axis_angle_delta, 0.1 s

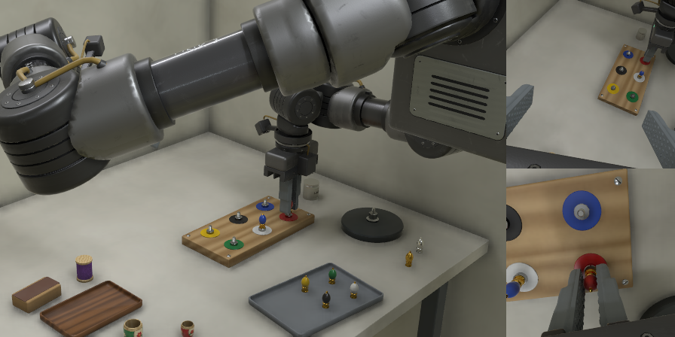R 520 -149 44, 0 0 -100, 7 -100 0, 14. L 590 198 278, 28 -74 -61, -96 -26 -11, 110. Base. Camera -351 988 771, 59 -69 -42, -75 -66 3

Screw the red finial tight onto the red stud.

right position: 0.0 0.1 0.1; rotation: 0.62 0.27 0.74 0.1; gripper: 0.9
left position: 0.0 0.0 0.0
base: 0.0 0.0 0.0
